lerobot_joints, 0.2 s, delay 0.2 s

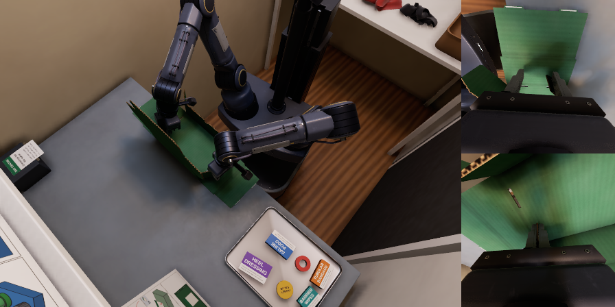R joints -9 5 1 106 -30 66 47, 413 -248 16, 16 -10 -98, 46 89 -2, 2. L joints -16 29 24 85 -23 79 -58, 435 25 33, -1 -8 -100, 98 -22 1, 59. Torso joints 255. Base. Camera 710 237 947, -34 -23 -91, -56 83 0
{"right_j1.pos": -9.3, "right_j2.pos": 5.3, "right_j3.pos": 0.7, "right_j4.pos": 105.9, "right_j5.pos": -29.6, "right_j6.pos": 66.5, "right_j7.pos": 46.9, "right_grip.pos": 2, "left_j1.pos": -15.6, "left_j2.pos": 29.3, "left_j3.pos": 23.6, "left_j4.pos": 84.8, "left_j5.pos": -23.4, "left_j6.pos": 79.4, "left_j7.pos": -58.3, "left_grip.pos": 53, "t1.pos": 255.1, "forward.pos": 0.0, "left.pos": 0.0, "turn_left.pos": 0.0}

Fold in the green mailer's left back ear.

{"right_j1.pos": -8.2, "right_j2.pos": 6.0, "right_j3.pos": 0.0, "right_j4.pos": 106.6, "right_j5.pos": -28.4, "right_j6.pos": 64.4, "right_j7.pos": 45.7, "right_grip.pos": 0, "left_j1.pos": -26.3, "left_j2.pos": 36.2, "left_j3.pos": 22.6, "left_j4.pos": 79.7, "left_j5.pos": -26.9, "left_j6.pos": 82.9, "left_j7.pos": -46.0, "left_grip.pos": 74, "t1.pos": 254.2, "forward.pos": 0.0, "left.pos": 0.0, "turn_left.pos": 0.0}
